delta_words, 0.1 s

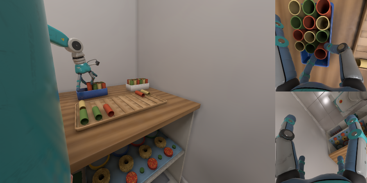R 400 -129 6, 0 100 0, -64 0 77, 126, tips 0 -73 123, 72 0 123, 0 72 123, -72 0 123. L -308 121 570, 8 96 27, 98 -3 -17, 24, tips 0 18 123, 93 0 111, 0 -20 123, -93 0 111. Base. Head 50 17. Camera 218, 0 30 96, 100 0 0

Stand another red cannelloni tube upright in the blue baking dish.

R right 0t500500500i500500500m500500500 L right 2 down 15 away 1 tipaway 0 close 3t500498499i500500499m500502499r500500499 B500500500 E499500
